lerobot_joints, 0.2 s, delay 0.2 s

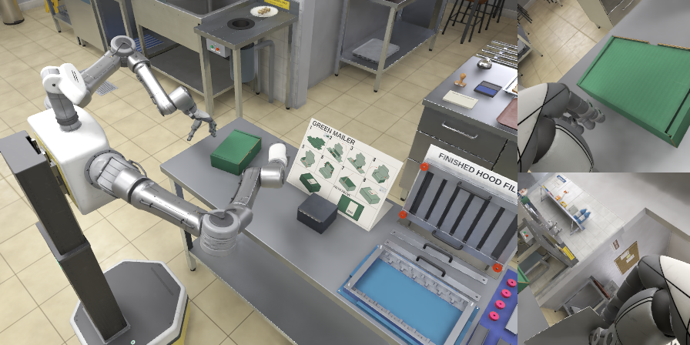R joints 34 86 -47 115 75 -1 -5, 674 -353 200, 58 28 -76, 51 61 61, 0, tips 17 43 134, 18 55 135, 7 49 68, -11 46 60. L joints 92 47 -97 124 60 -70 101, 571 46 127, -20 1 -98, -98 7 20, 104, tips 9 10 133, 24 -112 135, 6 -112 135, -11 -113 131. Torso joints 746. Base. Camera -183 -1211 1245, 48 55 -68, 75 -66 -1
{"right_j1.pos": 34.3, "right_j2.pos": 85.7, "right_j3.pos": -47.3, "right_j4.pos": 114.6, "right_j5.pos": 75.1, "right_j6.pos": -0.7, "right_j7.pos": -4.9, "right_grip.pos": 0, "right_thumb_x.pos": 17.3, "right_thumb_y.pos": 43.0, "right_thumb_z.pos": 133.7, "right_index_x.pos": 18.2, "right_index_y.pos": 54.6, "right_index_z.pos": 135.4, "right_middle_x.pos": 6.9, "right_middle_y.pos": 48.8, "right_middle_z.pos": 67.6, "right_ring_x.pos": -11.0, "right_ring_y.pos": 46.2, "right_ring_z.pos": 60.5, "left_j1.pos": 92.2, "left_j2.pos": 47.5, "left_j3.pos": -96.9, "left_j4.pos": 124.4, "left_j5.pos": 59.7, "left_j6.pos": -69.6, "left_j7.pos": 100.8, "left_grip.pos": 100, "left_thumb_x.pos": 8.8, "left_thumb_y.pos": 9.9, "left_thumb_z.pos": 133.0, "left_index_x.pos": 24.5, "left_index_y.pos": -111.9, "left_index_z.pos": 135.0, "left_middle_x.pos": 6.5, "left_middle_y.pos": -112.5, "left_middle_z.pos": 134.8, "left_ring_x.pos": -11.2, "left_ring_y.pos": -113.0, "left_ring_z.pos": 131.1, "t1.pos": 746.0, "forward.pos": 0.0, "left.pos": 0.0, "turn_left.pos": 0.0}

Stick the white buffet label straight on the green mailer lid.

{"right_j1.pos": 61.6, "right_j2.pos": 85.9, "right_j3.pos": -84.0, "right_j4.pos": 110.3, "right_j5.pos": 53.8, "right_j6.pos": 16.1, "right_j7.pos": 17.6, "right_grip.pos": 0, "right_thumb_x.pos": 19.2, "right_thumb_y.pos": 53.4, "right_thumb_z.pos": 130.0, "right_index_x.pos": 19.8, "right_index_y.pos": 44.1, "right_index_z.pos": 130.8, "right_middle_x.pos": 6.9, "right_middle_y.pos": 47.9, "right_middle_z.pos": 68.0, "right_ring_x.pos": -11.0, "right_ring_y.pos": 45.4, "right_ring_z.pos": 61.1, "left_j1.pos": 92.3, "left_j2.pos": 47.6, "left_j3.pos": -96.6, "left_j4.pos": 124.4, "left_j5.pos": 60.0, "left_j6.pos": -69.6, "left_j7.pos": 100.4, "left_grip.pos": 100, "left_thumb_x.pos": 9.0, "left_thumb_y.pos": 10.0, "left_thumb_z.pos": 133.0, "left_index_x.pos": 24.5, "left_index_y.pos": -112.5, "left_index_z.pos": 135.0, "left_middle_x.pos": 6.5, "left_middle_y.pos": -112.5, "left_middle_z.pos": 134.8, "left_ring_x.pos": -11.2, "left_ring_y.pos": -112.9, "left_ring_z.pos": 131.1, "t1.pos": 743.2, "forward.pos": -0.1, "left.pos": 0.1, "turn_left.pos": 0.0}
